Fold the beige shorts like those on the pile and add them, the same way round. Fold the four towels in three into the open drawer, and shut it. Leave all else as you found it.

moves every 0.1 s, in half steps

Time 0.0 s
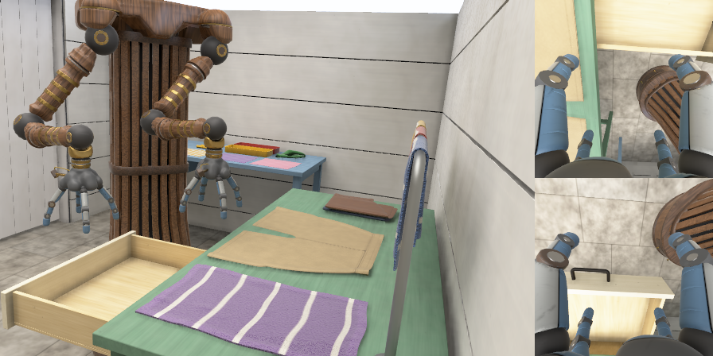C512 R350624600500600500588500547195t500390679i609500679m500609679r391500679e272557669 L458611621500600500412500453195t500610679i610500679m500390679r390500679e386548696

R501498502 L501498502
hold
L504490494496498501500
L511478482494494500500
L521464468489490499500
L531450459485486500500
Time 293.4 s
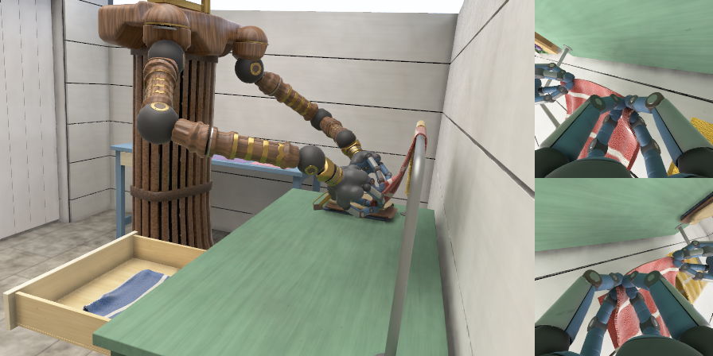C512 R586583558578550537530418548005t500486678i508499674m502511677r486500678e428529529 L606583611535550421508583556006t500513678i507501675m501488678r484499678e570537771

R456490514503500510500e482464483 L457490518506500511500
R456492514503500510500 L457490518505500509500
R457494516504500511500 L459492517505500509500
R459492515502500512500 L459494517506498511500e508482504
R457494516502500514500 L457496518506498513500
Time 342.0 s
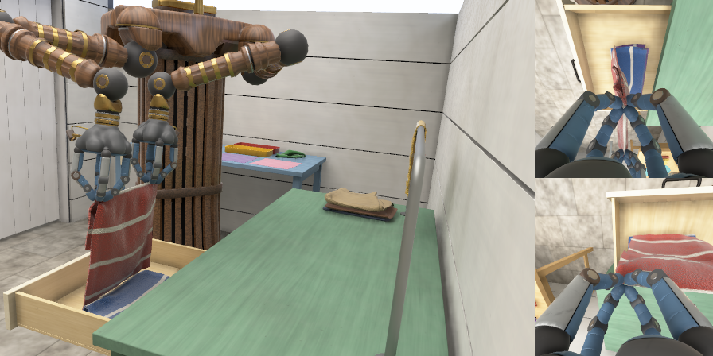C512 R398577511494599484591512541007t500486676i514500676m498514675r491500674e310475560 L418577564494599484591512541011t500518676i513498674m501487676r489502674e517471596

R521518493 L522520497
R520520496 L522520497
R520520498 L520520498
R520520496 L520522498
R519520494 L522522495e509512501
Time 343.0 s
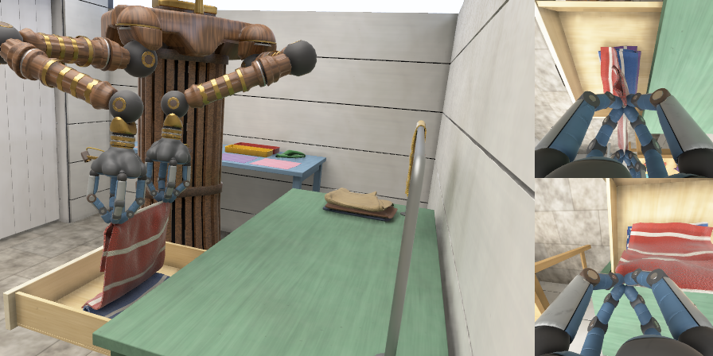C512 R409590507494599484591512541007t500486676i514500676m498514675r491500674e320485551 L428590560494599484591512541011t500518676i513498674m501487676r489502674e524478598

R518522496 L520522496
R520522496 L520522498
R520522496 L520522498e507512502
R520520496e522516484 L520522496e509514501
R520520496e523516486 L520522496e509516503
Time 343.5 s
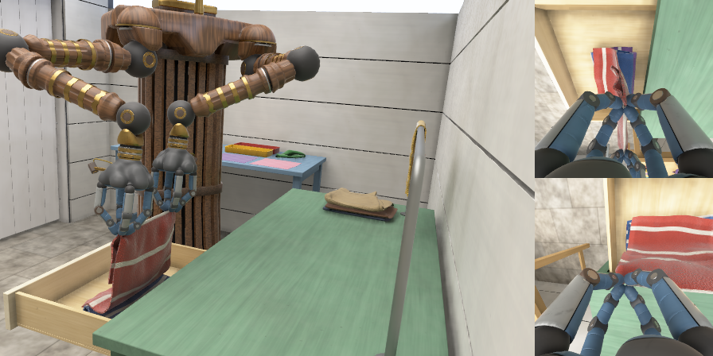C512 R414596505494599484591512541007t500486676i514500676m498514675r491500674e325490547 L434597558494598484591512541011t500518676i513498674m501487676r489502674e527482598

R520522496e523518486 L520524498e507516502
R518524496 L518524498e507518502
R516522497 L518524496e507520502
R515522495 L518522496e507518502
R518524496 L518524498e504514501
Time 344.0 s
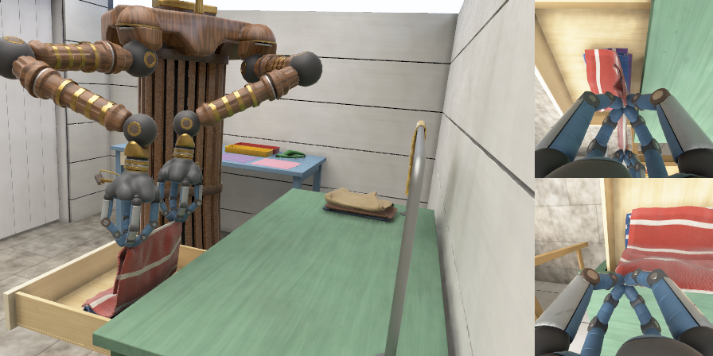C512 R419604503494599484591512541007t500486676i514500676m498514675r491500674e330494544 L439604556494598484591512541011t500518676i513498674m501487676r489502674e530486599

R516524499e513518494 L516524499e504518501
R514524498e518524492 L514524498e506520504
R513524496 L512526498e503518501
R514526498 L513526500
R512526498 L512524498
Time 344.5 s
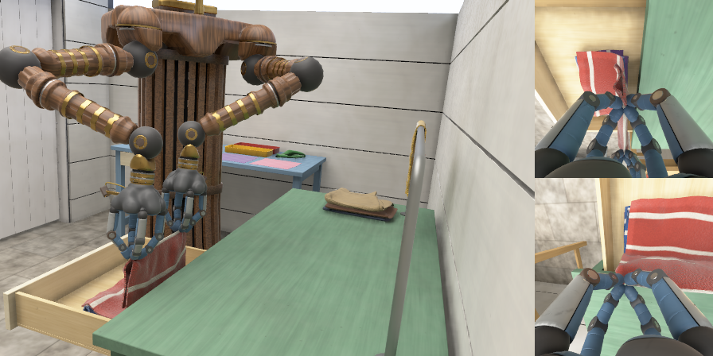C512 R423611502494599484591512541007t500486676i514500676m498514675r491500674e335500543 L442611555494598484591512541011t500518676i513498674m501487676r489502674e531490600

R512526498 L513528500
R512526498 L511528501
R508524499 L511526501
R504514501 L506514500
R501504502 L503504503
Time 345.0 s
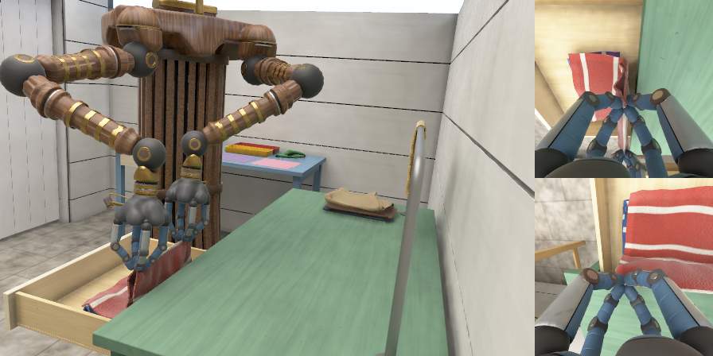C512 R425617501494599484591512541007t500486676i514500676m498514675r491500674e338505542 L444617554494598484591512541011t500518676i513498674m501487676r489502674e532495600

hold
hold
hold
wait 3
R495506504499500498500 L496506506499500498500
R488514508499500496500 L488514508499500496500
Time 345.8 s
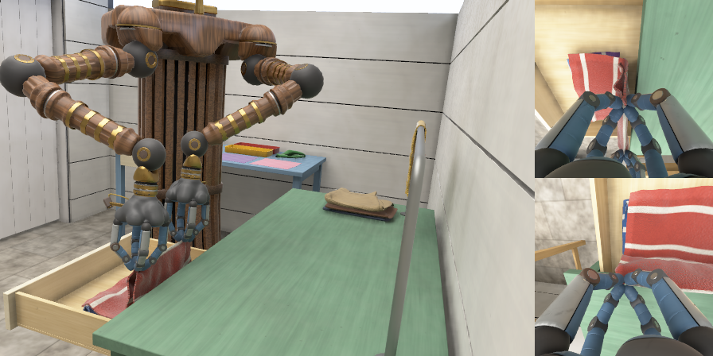C512 R424618501495599484591512541007t500486676i514500676m498514675r491500674e337506542 L444618554494598484591512541011t500518676i513498674m501487676r489502674e531495600

R482514510498500494500 L482516510498500494500
R480510509496500495500 L478510509496500495500e469504489
R478508509496500495500 L478508509496500495500e462502487
R478508511498500494500 L478508511498500494500
R478510511498500492500 L479510513498500492500
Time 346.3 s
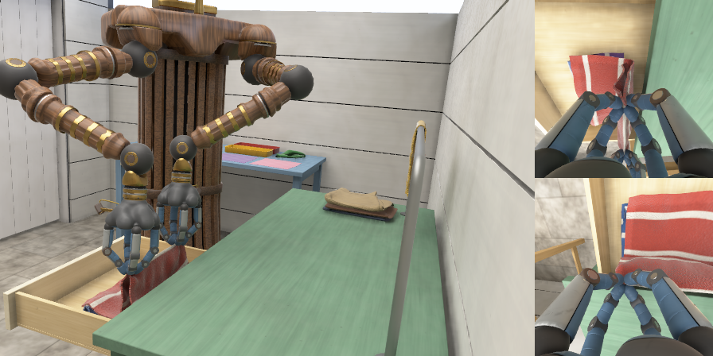C512 R419622503499598482591508540007t500486676i514500676m498514675r491501674e330508547 L439622556499598482591508540011t500518676i513498674m501487675r489502674e523497597

R480512509496500493500 L480510511496500493500
R480510509498500492500 L480512511496500493500
R480510511498500492500e475506519 L480512511498500492500
R478512511496500493500 L480514511498498492500
R480514509496500493500 L480514511498498492500
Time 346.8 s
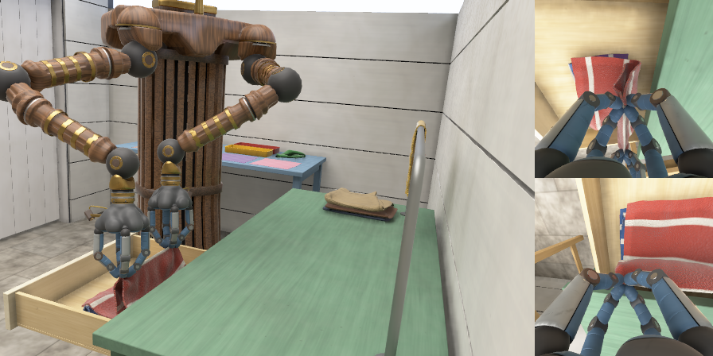C512 R413626505506598479592503540007t500487675i514500676m498514675r491501674e321511553 L433626558506598479591503541011t500518676i513498674m501487675r489502674e513500595

R482514510498500492500 L481514512498500492500
R482514510498500494500 L482514510498500492500
R484514509498500494500 L484516509496500493500
R483516507498500492500 L484516509496500495500
R483516507496500493500 L482516510498500494500e459512496
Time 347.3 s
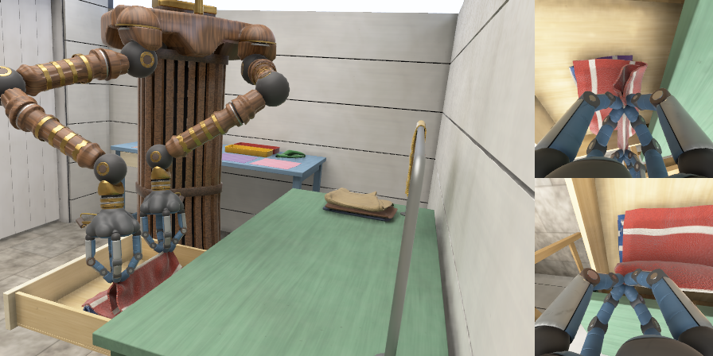C512 R409630507513597477591497540007t500487675i514500676m498514675r491501674e314514560 L428630560512596477591498541011t500518676i513498674m501487675r489502674e504504594

R482516508496500493500 L484516509498500492500
R482516510498500492500 L484516509498500492500
R482518510498500494500 L482518510496500493500
R483516507498500494500 L484516509496500493500
R483516507496500493500 L485516511498500494500
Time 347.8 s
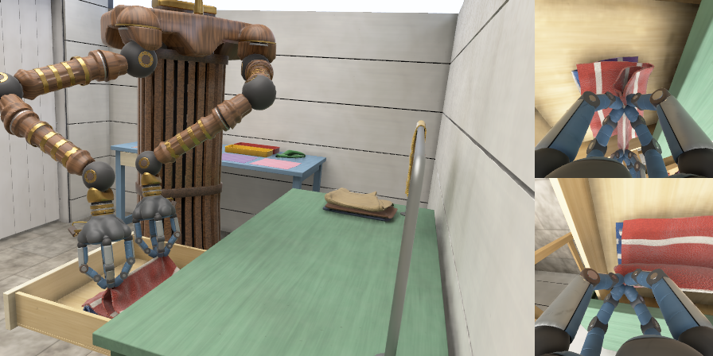C512 R404635509519595475591493540007t500487675i514500676m498514675r491501674e309518567 L424635562519595474591493541011t500518676i513498674m500487675r489502674e494507594

R483516507496500493500 L484516509498500494500
R484516509498500492500 L482516510498500492500
R482516508498500494500 L482516510496500493500
R482516510498500494500 L482516510496500495500
R484514509498500494500 L482516510499500496500e464514505
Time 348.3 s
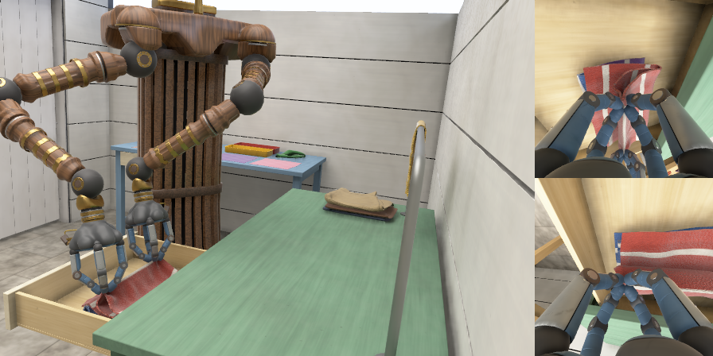C512 R400640511525593473591488541007t500487675i514500676m498514675r491501674e304522574 L419640564524593472591488541011t500518676i513498674m500487675r489502674e485512595

R482514508497500497500 L484516509499500496500e459512505
R482514508497500497500 L482516510498500494500e463516508
R482516508498500494500 L482516510496500495500
R482516508498500494500 L482514510497500497500
R482514510498500494500 L484514509499500496500
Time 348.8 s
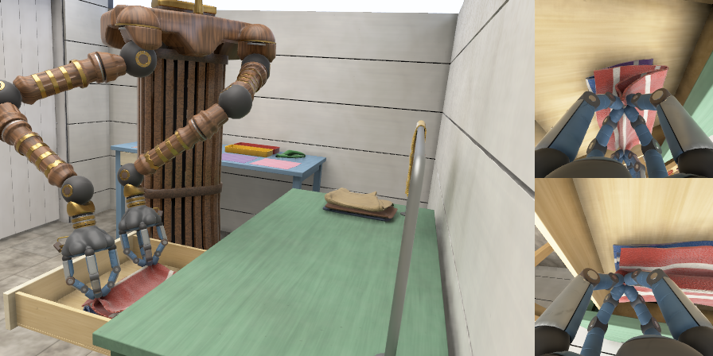C512 R395645512529591471590485541007t500487675i514500676m499514675r490500674e300524580 L414645565528591471590485541011t500518676i513498674m500487675r489502674e476516596

R482514510498500494500 L482514510498500494500
R482514510497500497500 L482516510498500494500
R482514508497500497500 L480516511496500495500
R483514507499500496500 L482514510497500497500
R489508506499500496500 L490508507
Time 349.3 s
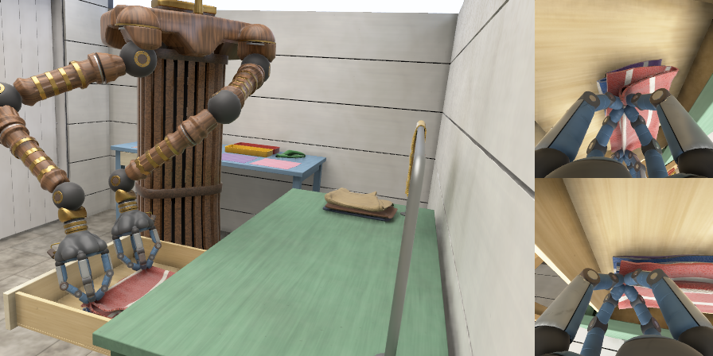C512 R390649514532590470589482541007t500487675i514500676m499514675r490500674e298526585 L409650567533589469589482542011t500518676i513498674m500487675r489502674e467521599

hold
hold
hold
hold
L501498502499500498500
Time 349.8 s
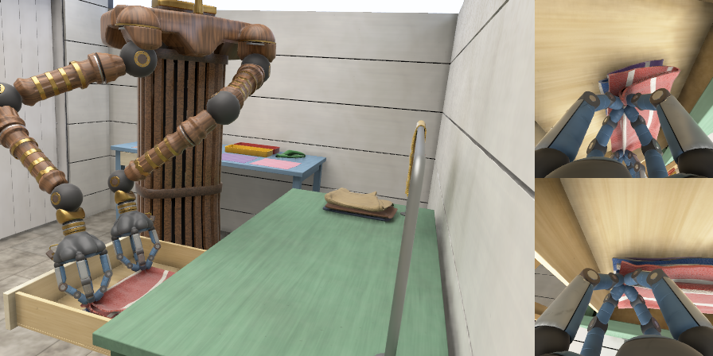C512 R389650514533589469589481542007t500487675i514500676m499514675r490500674e297526586 L409650567533589469589482541011t500518676i513498674m500487675r489502674e467521600

Rr505500497 L499498504r505498497
R499496503t500497500i499500498m501500499r498500500 L497496505500500500500t500500499i502502501m500500499r498498500
R497496503t500488502i510500501m501511502r486500503 L497494503t500509501i512502504m500488502r487498503
R497494503t500482504i517500503m502517504r478500505 L497494503t500513502i519502505m500481503r480498504
R497494505t500484503i518500504m501518504r479500505 L497496503t500513502i519502504m500481503r481499504
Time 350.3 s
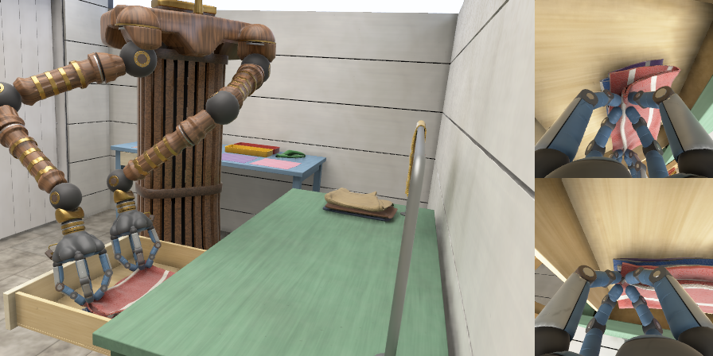C512 R389649514533589469589481542025t500477677i521500676m499522677r480500676e297525586 L408649568533589469589481541027t500525677i522499677m500479677r479501676e466521600

R497494505i512500503m501511503r487500503 L497496503i512501502m500488502
R497494505t500497500m500505500 L497494503t500503501i505501501m500495501r495500501
R497494505i501500500m500501500 L497494503i501500500
R497496503 L497494503t500499500
R497496503 L496494506i499500500e490496501
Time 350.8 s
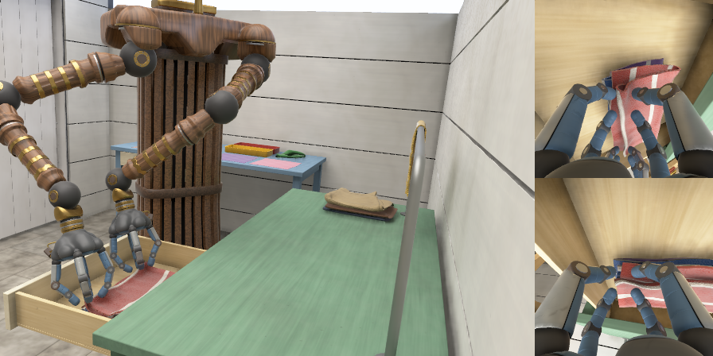C512 R388648515533589469589481542045t500468679i532500679m500532679r468500679e296524587 L407648568533589469589481541046t500533679i533500679m500467679r468500679e465521600

R495494504 Le487494500
R496494506 L497496503
R497494505 L497496503
R497494503 L495494504
R497492503501500502500t500497500i503500500m500503500r497500500 L497492505t500503500i504500500m500497500r497500500
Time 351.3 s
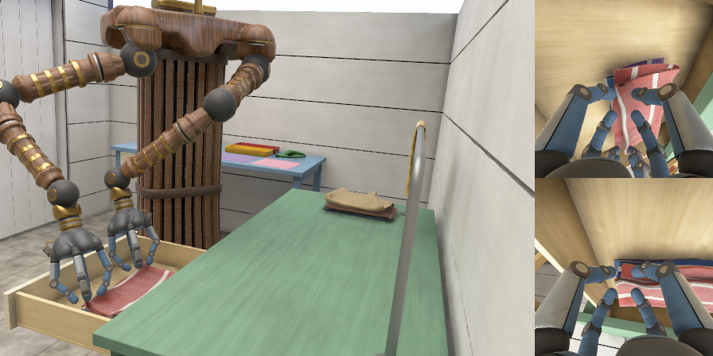C512 R387648515533589469589481542045t500468679i532500679m500533679r467500679e295523587 L406648568533589469589481541046t500533679i532500679m500467679r468500679e464519600

R495482504504500505500t500491500i509500500m500509500r491500500 L495482504504500505500t500509500i509500500m500491500r491500500
R495470504507500508500t500488500i512500500m500512500r488500500 L495472504507500508500t500512500i512500500m500488500r488500500
R497464503507498508500 L497464503507498510500
R499464503509498510500 L499462503507498510500
R501460504509500510500 L503462501509500508500
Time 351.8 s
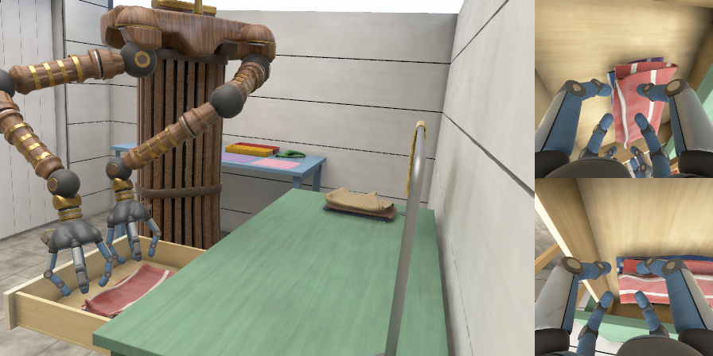C512 R385641516527593475590485541069t500456679i544500679m500544679r456500679e296514581 L405640569527593474590485541069t500545679i544500679m500456679r456500679e471515597

R505458503509500510500 L503460501509500508500e530476490
R504458501509498510500 L504456499509498510500e532472490
R508454499507498510500 L506456500509498510500e535476491
R512454498507498508500 L512454498507498510500e541474491
R514452498509498508500 L516454497507498510500
